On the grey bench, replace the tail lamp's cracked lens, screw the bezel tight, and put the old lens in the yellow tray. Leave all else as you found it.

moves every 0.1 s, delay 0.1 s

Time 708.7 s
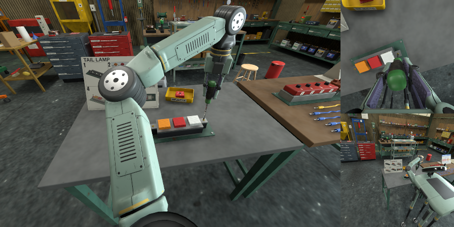C539 R545569373498600502595502470028e475541329 E493540

R500503500500563501500
R500503500500563501500e497500499
R500503500500562501500
R499503499500563501500e497502500
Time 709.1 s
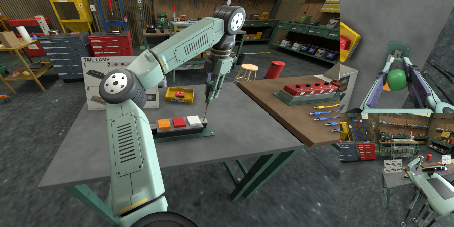C539 R546569372500600502526502404028e474543329 E493540

R499503499500564501500e496500498
R499503500500562501500
R499503500500563501500e498501499
R499503500500562501500e498500499
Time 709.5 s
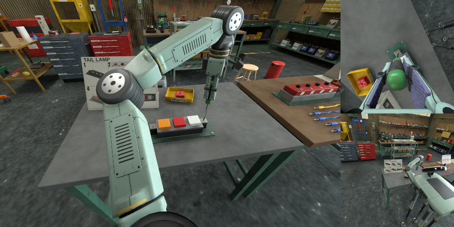C539 R545569372502600502450503413028e473543329 E493540

R499503500500564500500e498500499
R499503501500562500500e499500500
R499503501500563500500
R499503500500559500500e500498499
